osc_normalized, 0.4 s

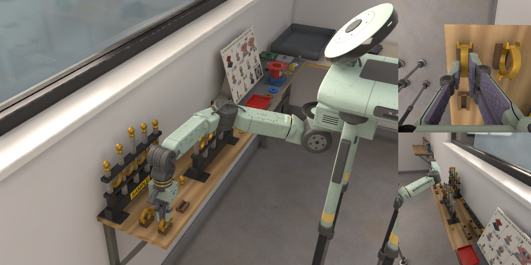R 592 510 70, 0 1 -100, 100 2 0, 11. Base. Camera -7 1386 1096, 39 -74 -55, -88 -47 0

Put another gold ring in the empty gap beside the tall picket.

[-0.004, -0.073, 0.227, 0.000, 0.000, 0.000, 0.99, 0.000, 0.000, 0.000]
